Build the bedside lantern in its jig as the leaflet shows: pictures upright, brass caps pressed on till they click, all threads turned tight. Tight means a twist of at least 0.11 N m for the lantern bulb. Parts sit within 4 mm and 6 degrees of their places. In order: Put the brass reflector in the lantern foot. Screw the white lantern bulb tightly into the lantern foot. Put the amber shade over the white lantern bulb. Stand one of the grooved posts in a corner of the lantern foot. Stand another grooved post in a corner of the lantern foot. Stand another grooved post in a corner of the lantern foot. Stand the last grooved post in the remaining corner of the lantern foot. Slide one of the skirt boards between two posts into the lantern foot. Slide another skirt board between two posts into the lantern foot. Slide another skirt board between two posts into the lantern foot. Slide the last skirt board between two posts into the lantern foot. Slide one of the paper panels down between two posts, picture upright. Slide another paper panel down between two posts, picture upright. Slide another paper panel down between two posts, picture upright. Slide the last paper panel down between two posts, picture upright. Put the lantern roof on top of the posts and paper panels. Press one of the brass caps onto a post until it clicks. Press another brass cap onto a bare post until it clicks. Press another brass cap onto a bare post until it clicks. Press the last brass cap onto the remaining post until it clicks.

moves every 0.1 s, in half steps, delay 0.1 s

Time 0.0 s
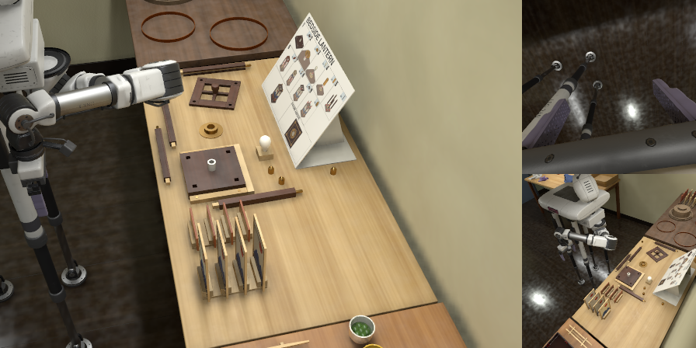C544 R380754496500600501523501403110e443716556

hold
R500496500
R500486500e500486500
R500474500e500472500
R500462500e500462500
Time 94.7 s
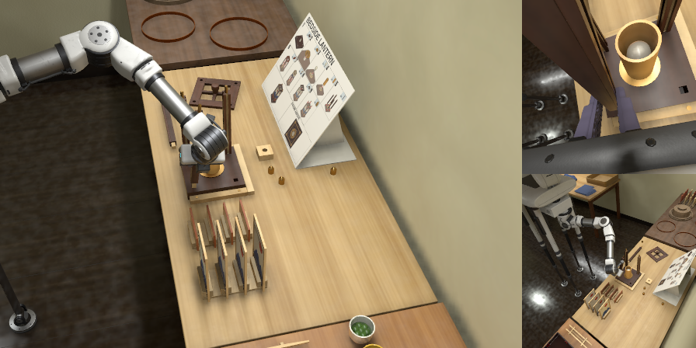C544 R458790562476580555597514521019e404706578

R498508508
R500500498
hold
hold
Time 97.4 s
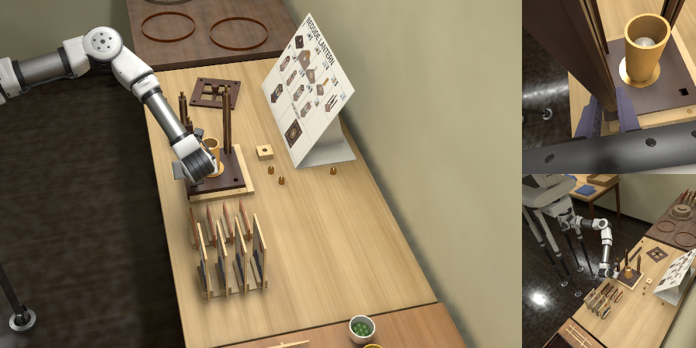C544 R456794560485571569598500522019e407707573

hold
hold
hold
hold
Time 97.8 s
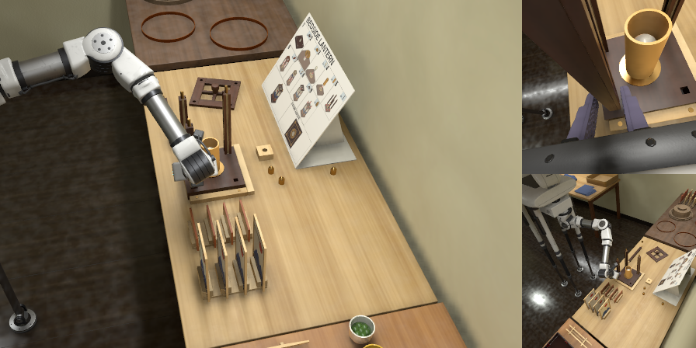C544 R456794559485571569598500522040e407707573

R500500500
R500498496
R506486474
R510468452
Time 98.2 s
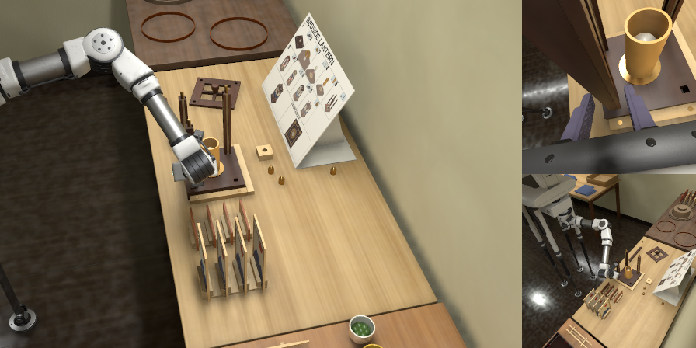C544 R456793557485571568598500522040e408707572

R512442446494500498500
R510418456486500498497
R504394474478500496500
R502380490474498494500
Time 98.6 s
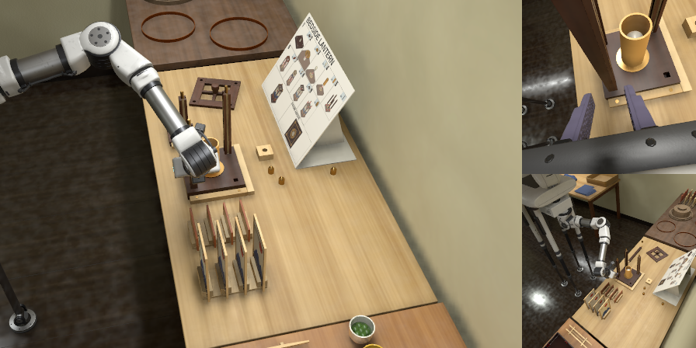C544 R459776548487578561598500522037e406697571

R502374500470498494500
R506378508466500494500
R516392534462500492500
R526410562462500492500
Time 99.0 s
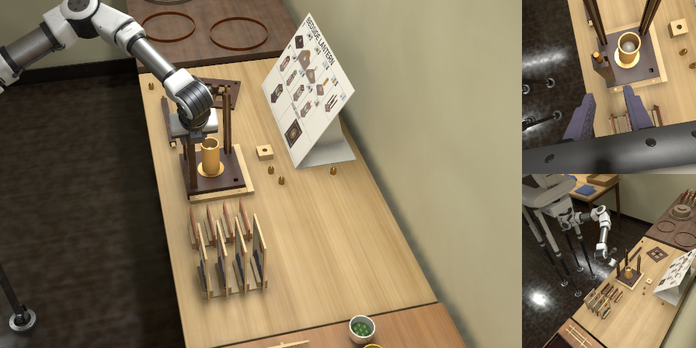C544 R460750550491591540598500522037e395684583

R536440590462500492500
R540468606464500492500
R538490616466498492500
R528500620470498494500
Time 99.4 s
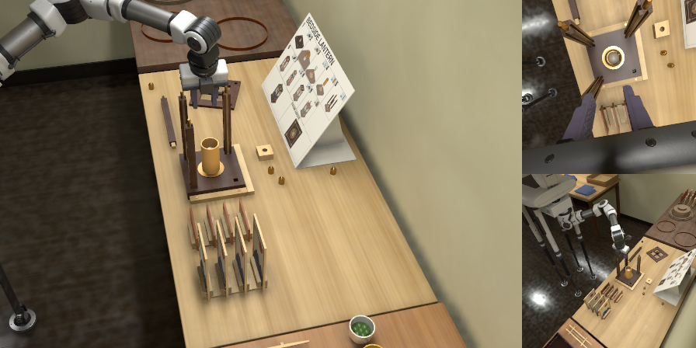C544 R468742572497599513597500523037e385687596

R512502620470500494500
R494502620468500492500
R472504616468500490500
R456514610468500492500
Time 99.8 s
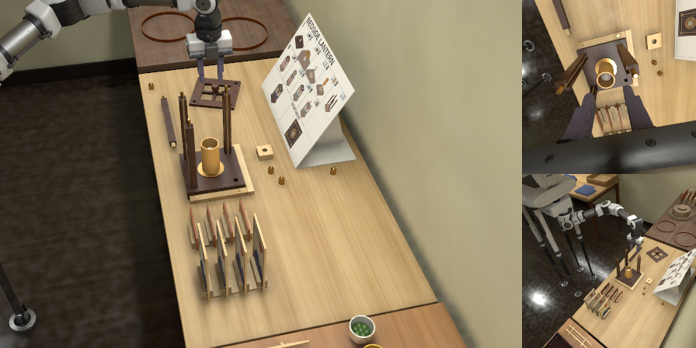C544 R467742598502599489597500523037e376695606

R444536596466500492500
R438562578466500492500
R438584556466500492500
R442598538468500492500
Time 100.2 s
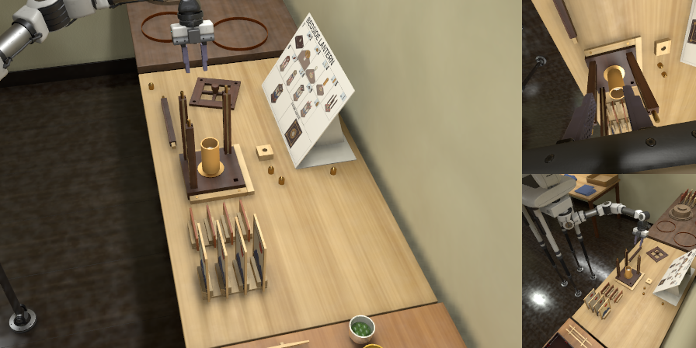C544 R454755615508593464597500522037e361709617

R444608526470498494500
R446610520470500494500
R446610520470500494500
R446610520470500494500
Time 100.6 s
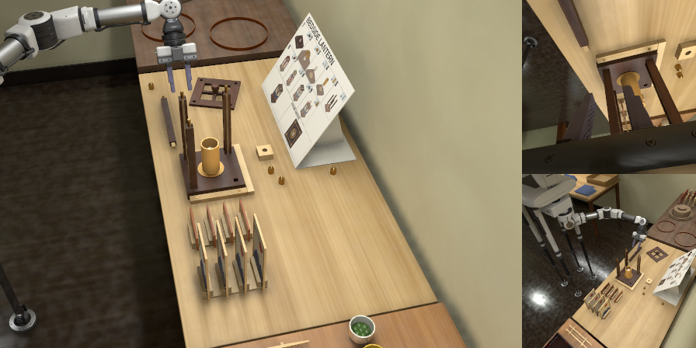C544 R442778619513582444597500523037e350728620

R452604518474500494500
R460594516478500494500
R476576510486500496500
R490558504
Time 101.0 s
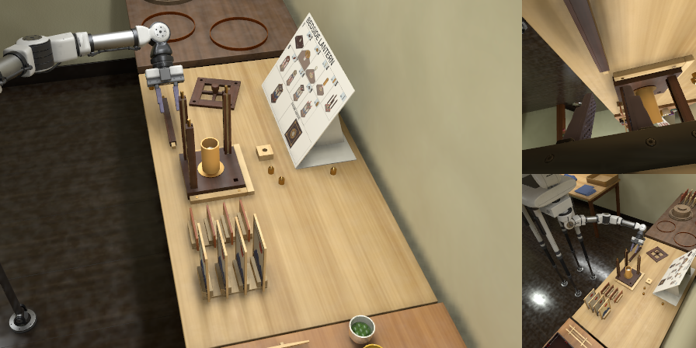C544 R433798622516570431597500523037e347743618

R498530500
R498510500
hold
hold
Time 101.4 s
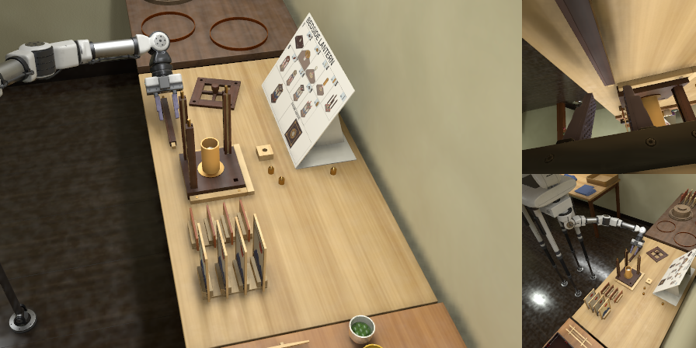C544 R433802622516570431597500523037e347744617

R500524500
R500548500500502502500
R500558500
R502550500500502500475
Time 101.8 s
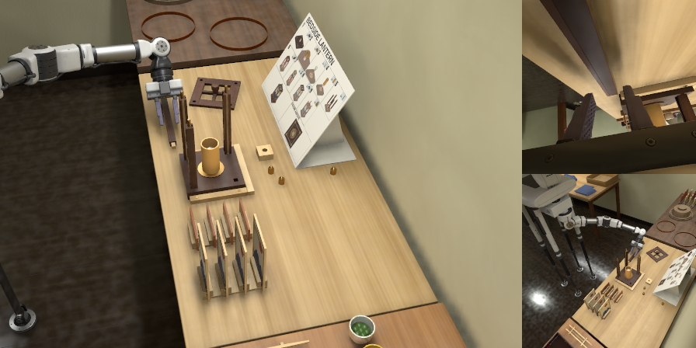C544 R433811622515571431598501522037e350747615

R500530500
hold
hold
R500500500
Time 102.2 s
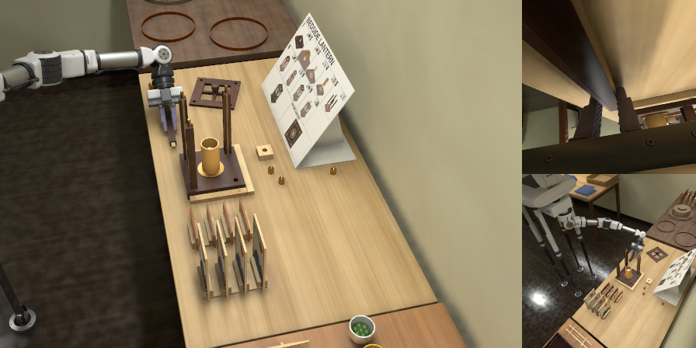C544 R433814622515571431598501521019e352749614

hold
R500494500
R500470500
R502440498504500500500
R506412492510500502500
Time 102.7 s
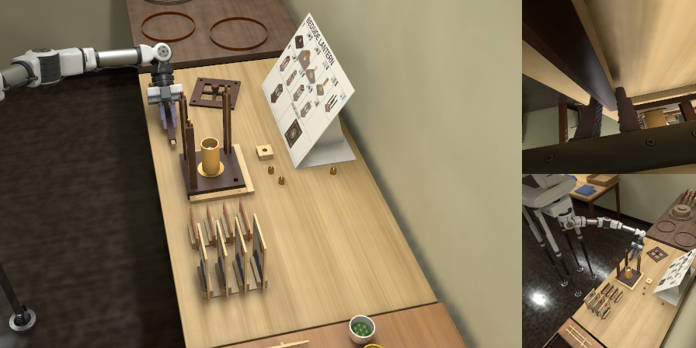C544 R433808622515571432598500521019e349746616

R510394488518500502500
R514384484524500502500
R516382482526498502500
R518382480526498504500
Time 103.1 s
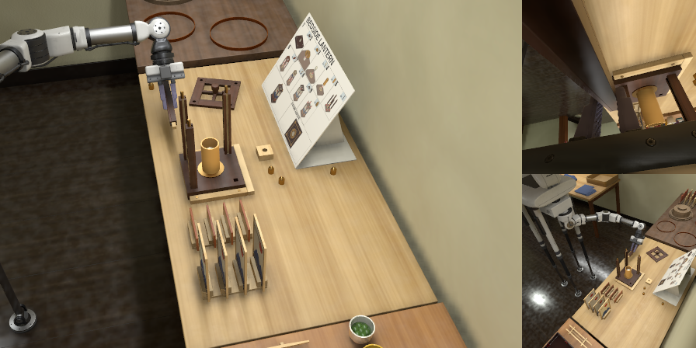C544 R436784619514582445598498522019e343733621

R518380480526498504500
R518380480526500504500
R516380480528500502500
R518380480528498502500
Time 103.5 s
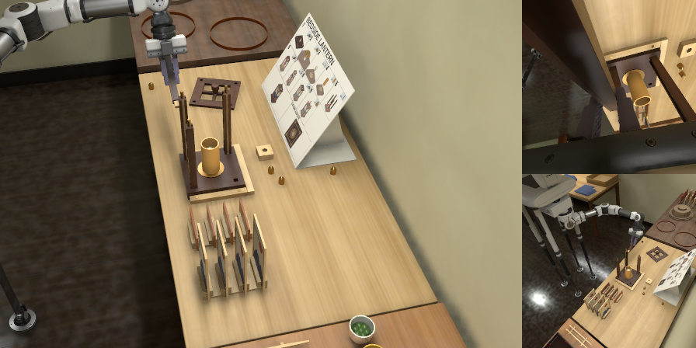C544 R440758615512592463597496522019e344714622

R520382478528498504500e526400484
R530388468530498504500
R540398456532498504500
R552420440532498504500
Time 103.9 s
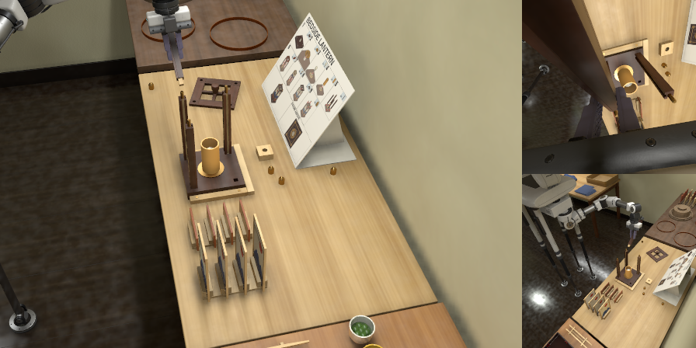C544 R446734609510598485597494523019e352693617

R564444424532498504500
R572476414532498504500
R574502412532496504500
R572532416532496502500
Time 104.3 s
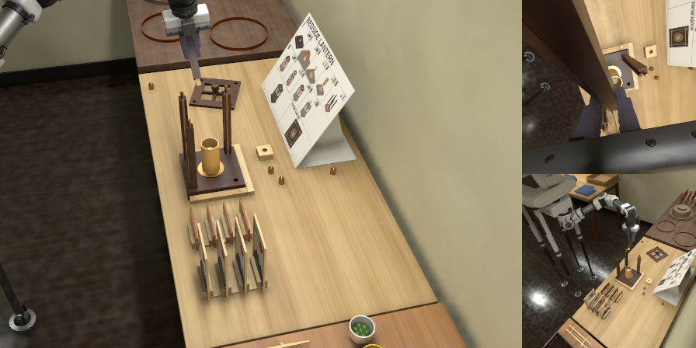C544 R461727591506599509597492523019e370682605

R566558424532496502500
R554584438532496502500
R544600452532496504500
R534612464530496504500
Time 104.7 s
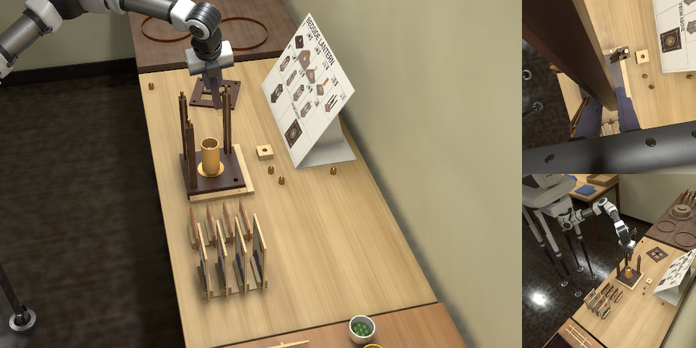C544 R473743578503594533596489524019e388685592

R526618470528496502500
R524618474526496502500
R524616474526496504500
R522610476524498504500
